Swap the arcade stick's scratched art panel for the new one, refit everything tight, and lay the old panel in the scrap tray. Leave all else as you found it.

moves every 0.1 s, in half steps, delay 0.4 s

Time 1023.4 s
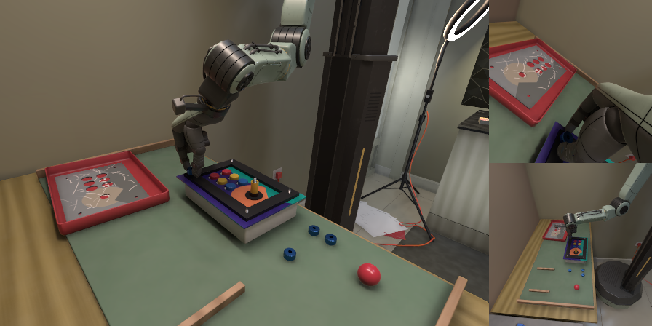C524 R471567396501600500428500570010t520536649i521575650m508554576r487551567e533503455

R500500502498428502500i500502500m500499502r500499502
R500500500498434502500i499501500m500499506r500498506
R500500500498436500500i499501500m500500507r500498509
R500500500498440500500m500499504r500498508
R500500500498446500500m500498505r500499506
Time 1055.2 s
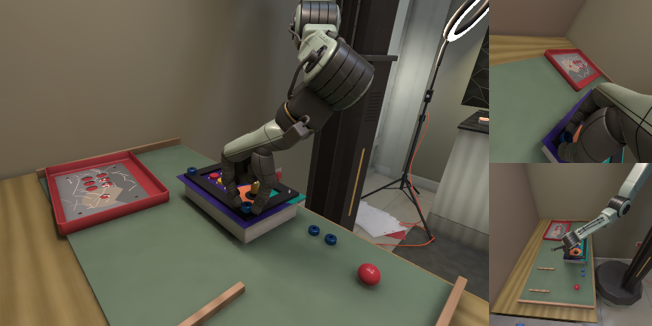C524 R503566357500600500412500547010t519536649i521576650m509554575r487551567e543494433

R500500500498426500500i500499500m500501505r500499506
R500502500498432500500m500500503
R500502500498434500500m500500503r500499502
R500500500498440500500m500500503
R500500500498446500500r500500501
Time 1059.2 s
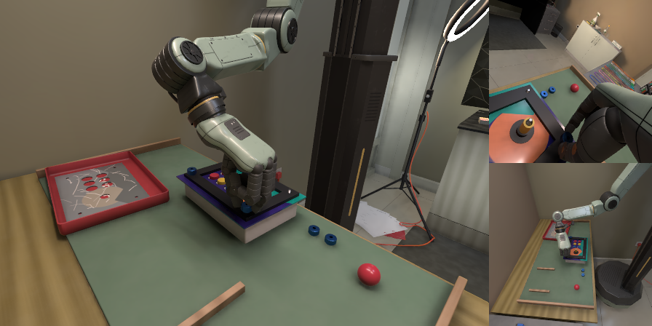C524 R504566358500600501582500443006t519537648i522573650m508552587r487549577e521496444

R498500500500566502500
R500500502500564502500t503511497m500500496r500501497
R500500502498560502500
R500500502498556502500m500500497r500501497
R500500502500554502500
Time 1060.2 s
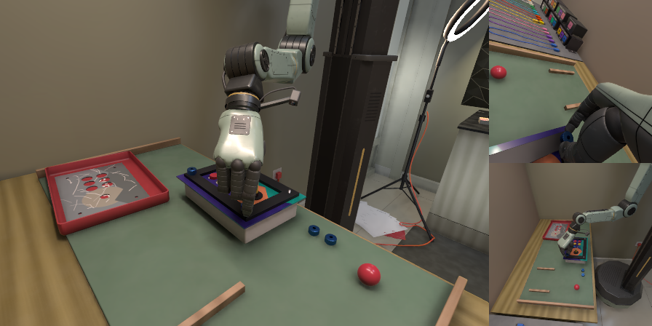C524 R503566358500600500479500402006t519538648i522573650m508552577r487550569e540508468

R502500502502554502500
R502500502500556502500
R500500502500558500500
R500500500502560500500
R502500500502564500500
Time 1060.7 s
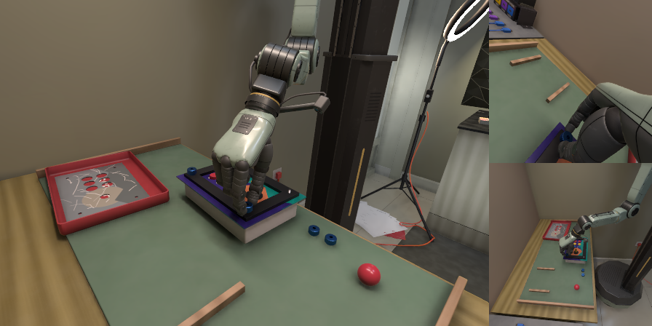C524 R503566358500600500430500429007t520538648i522573650m508554576r487551567e543507466

R502500500502566500500
R502500500502566500500
R502500500502566500500
R500500500502566500500
R500500500502566500500
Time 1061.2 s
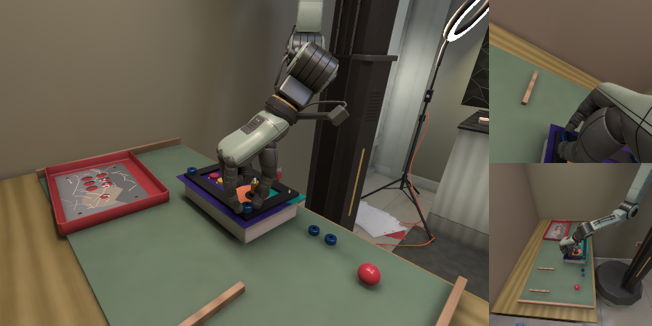C524 R503566358500600499403500475007t520538648i522573650m508554576r487551567e544504453

R500500500502566498500
R500498500502560498500
R500498500500548500500
R500498500500530500500
R500498500500512498500t502510498i501489497
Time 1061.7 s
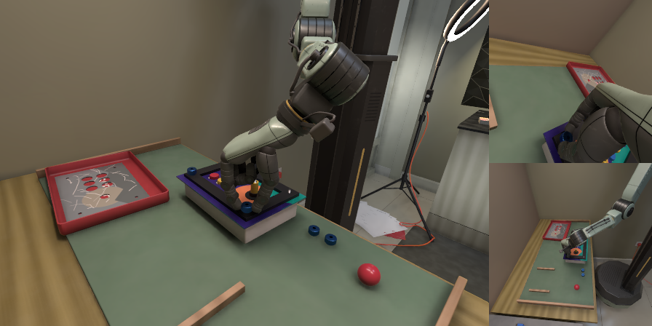C524 R503566358499600500407500538007t520538648i522573650m508554576r487551567e543494433

Rt502506499i500493498
Rt502505499i500494498m500500501r500500501
Rr500500502
Rt501503499i501497499r500500501
R502500500500498500500t500501500i500499500m500500499r500500499
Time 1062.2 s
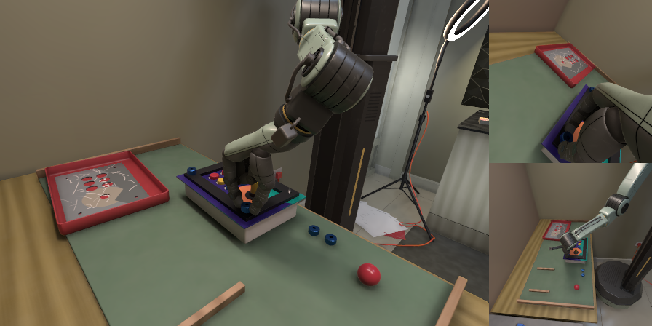C524 R503566358500600500424500564007t520537648i521573650m508554576r487551567e541487424

R502500500500492500500t500499500i500500501m500500499
R500500500500484500500i499500500
R500500500500468500500t500499500i500500499
R500500500500448500500t500498500i500501499
R500500502500434500500t500496500i500503499
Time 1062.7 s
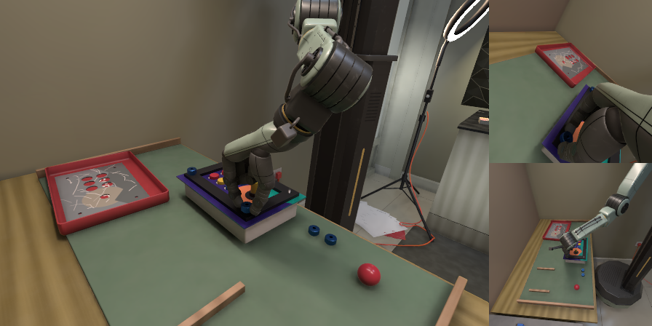C524 R503566358500600500422500562009t520536649i521575651m508554576r487551567e541488425

R500500502498424500500t500497500i500503500
R500500502498420500500t500499500i500503500m500500502r500499502
R500500502498424502500r500498506
R500502500498428502500m500498509r500498509
R500502500498430500500m500499506r500498509
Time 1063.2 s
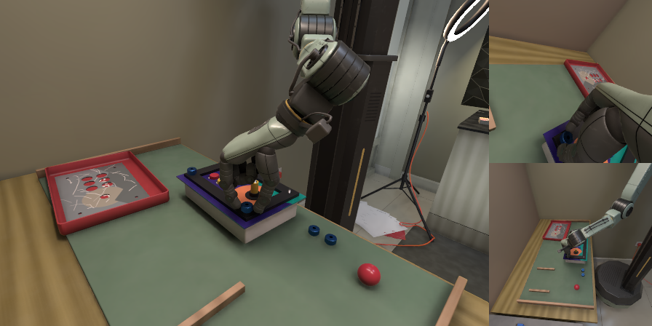C524 R504566358501600501400501507015t520532649i521578650m508554576r487551567e544499442

R500500500498434498500r500499506
R500500500498440500500m500500503r500500504
R498500500498444500500r500500502
R498502500498446498500
R500500500498446498500m499500503
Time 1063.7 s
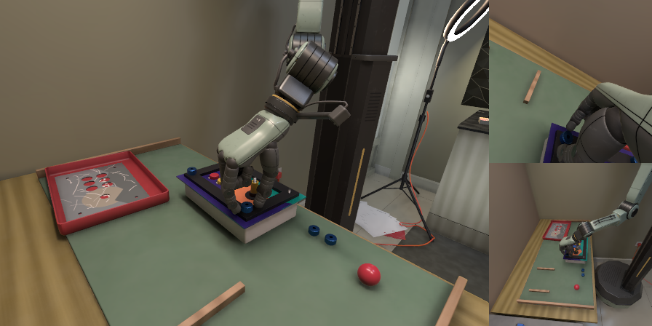C524 R504566358500600501415500448014t520533649i521579650m508552583r487548577e544506462

R500500500500448500500
R500500500500450500500m500500503
R500500500500448498500m500501502
R500502500500448498500
R498502500500448500500
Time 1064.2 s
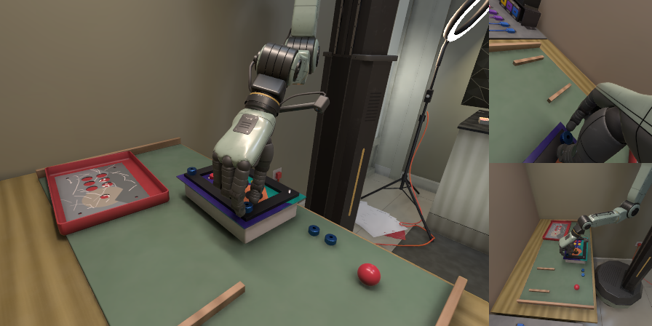C524 R504566358499600500457500410014t520533649i521579650m508552587r487548579e542508468

R498500500500448500500m500500501
R500498500500448498500
R500500502500444498500
R500500500500438500500
R498500500500436500500
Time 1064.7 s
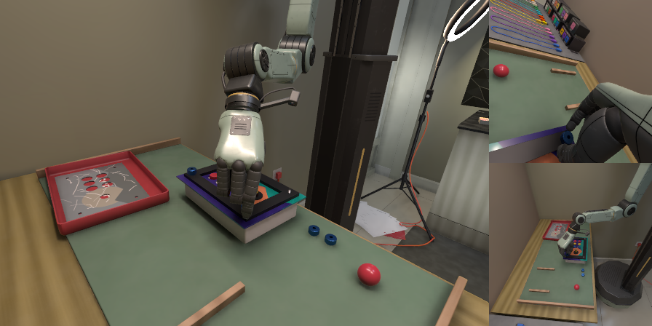C524 R503566358499600500501500400014t520533649i521579650m508553589r487548579e537507465

R498500500502432500500
R500500500502426500500
R500500500502422498500
R498500500502424498500
R498498500502432500500
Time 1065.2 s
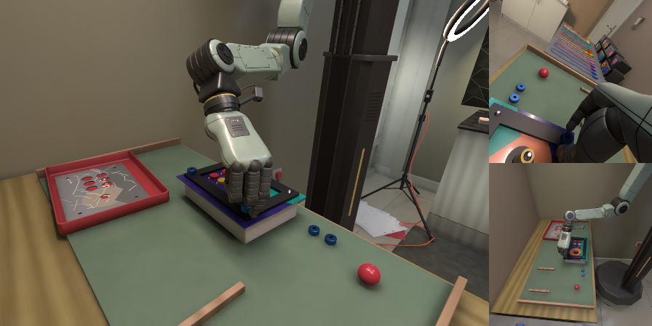C524 R503566358499600500558500418014t520533649i521579650m508552590r487548579e527501453

R500498502502450500500
R502498502502476500500
hold
hold
hold
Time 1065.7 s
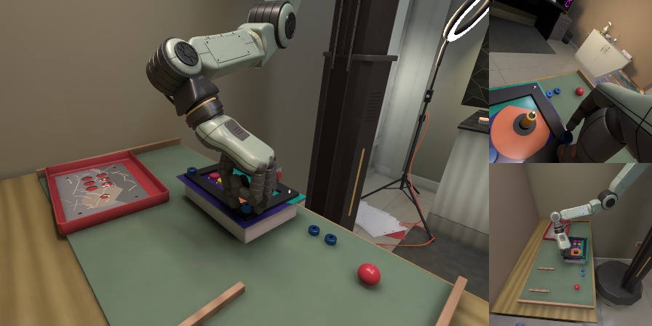C524 R503566358500600500595500469014t520533649i521579650m508552590r487548579e516488434

R500502500500502500500t500503500i500497500
Rt500505500i500495500
R500500500500502500500
R500498500500506500500t499504500i500495500
R500500500500510500500t499499500i500495500
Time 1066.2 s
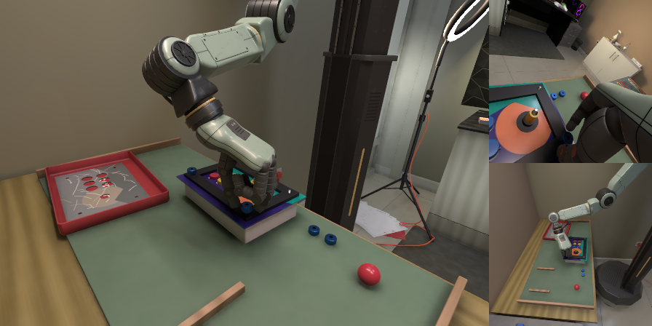C524 R504566358500600500596500472012t520534649i521578650m508552590r487548579e515487433

R500500500500512500500t500503499i500497499
R500500500500520500500t501508498i501493498m500500497r500500498
R498500500500530500500t502513496i502489496m500499496r500500496
R498500500500542500500t502513496
R500500502500550500500t502513496i502488496m500500496r500500496
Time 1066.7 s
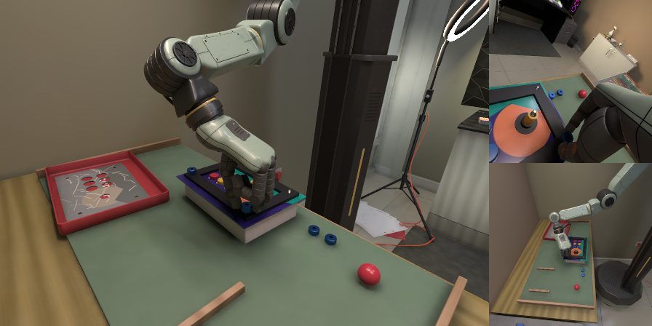C524 R504566358500600500593500463008t519536649i521574650m508552590r487548579e516489435

R500498502498558502500t502513497m500500496r500500497
R500500500498564502500m500500496r500500497
R500500500500566500500t502512497m500500496r500501497
R500500502500566500500
R500500502498564502500m500500496r500501497
